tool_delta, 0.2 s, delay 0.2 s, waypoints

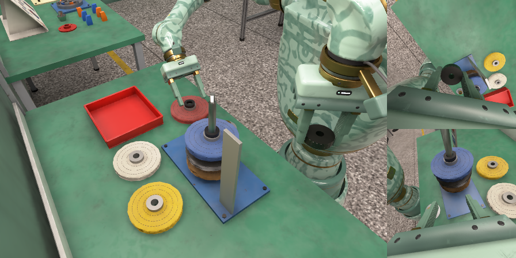R -24 513 664, 34 68 -65, -88 0 -47, 66. L 195 329 314, 1 100 0, -99 1 16, 45. Base. Camera 675, -2 70 72, 100 4 0

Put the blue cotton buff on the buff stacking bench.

R594518595501501498500 L500501499500500500490 B500500500
